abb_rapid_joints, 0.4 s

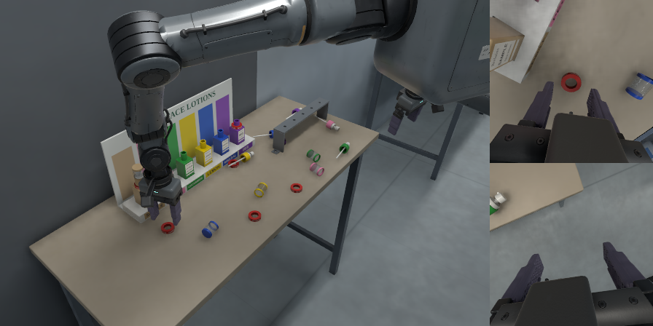R joints -29 11 -7 129 -5 -89 1, 299 -238 933, 19 -6 -98, 25 -96 11, 94. L joints 59 86 -112 93 -37 -4 54, 251 573 870, 0 0 -100, -66 -75 0, 54. Torso joints 579. Base. Camera -517 669 1611, 73 -31 -60, -39 -92 0
T_ROB_R: MoveAbsJ [-28.7,10.5,-7.0,128.7,-4.7,-88.7,1.1], vmax, fine, tool0;
T_ROB_R: g_MoveTo 94.0;
T_ROB_L: MoveAbsJ [59.0,85.7,-112.0,92.8,-37.0,-4.2,54.3], vmax, fine, tool0;
T_ROB_L: g_MoveTo 53.8;
Set_torso [579.2];
Set_base [0.0,0.0,0.0];

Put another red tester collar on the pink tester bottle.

T_ROB_L: MoveAbsJ [57.1,83.2,-112.7,90.1,-34.5,-3.6,54.7], vmax, fine, tool0;
